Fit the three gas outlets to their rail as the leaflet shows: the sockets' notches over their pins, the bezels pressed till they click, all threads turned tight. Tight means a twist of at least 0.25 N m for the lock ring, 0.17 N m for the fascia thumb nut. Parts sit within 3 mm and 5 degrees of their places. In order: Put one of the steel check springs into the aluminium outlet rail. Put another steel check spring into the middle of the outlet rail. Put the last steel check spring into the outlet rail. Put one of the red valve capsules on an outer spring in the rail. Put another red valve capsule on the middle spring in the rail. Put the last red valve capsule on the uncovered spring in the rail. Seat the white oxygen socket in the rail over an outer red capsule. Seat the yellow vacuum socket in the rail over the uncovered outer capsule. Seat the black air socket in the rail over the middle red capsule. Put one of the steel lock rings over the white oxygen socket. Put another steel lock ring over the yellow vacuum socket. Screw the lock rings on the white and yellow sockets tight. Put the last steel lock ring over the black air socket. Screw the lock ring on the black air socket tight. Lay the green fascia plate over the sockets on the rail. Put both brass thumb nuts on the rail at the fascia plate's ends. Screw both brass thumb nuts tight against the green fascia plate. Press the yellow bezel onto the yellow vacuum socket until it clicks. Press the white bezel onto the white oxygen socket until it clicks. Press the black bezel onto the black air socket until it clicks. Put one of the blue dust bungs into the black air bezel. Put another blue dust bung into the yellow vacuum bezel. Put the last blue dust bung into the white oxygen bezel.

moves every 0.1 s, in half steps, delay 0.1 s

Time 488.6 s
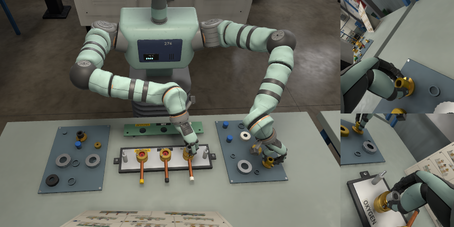C549 R522674364505600500547498412017t512525604i520554606m506556605e435620396 L594682357499600500402499518019t513477604i520445605m505444605e595606425

Lt500489496i499506498m500506498
Rt504518494 Lt500489497
hold
hold
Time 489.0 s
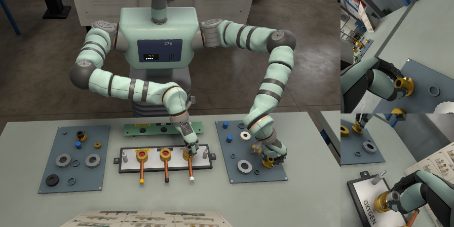C549 R522674364505600500547498412017t513525604i520554606m506556605e435620396 L594682357499600500402499518019t513476604i520446605m505445605e595606425

Rt501509498i499494498m500496499
Rt499500500i500499500m500500501
Rt499499500i500501500m500501500
Rt500499500i500502500m500502500
Rt500498500i500502500m500502500
Rt500498500i500503500m500503500
Rt500492500i500508500m500507500
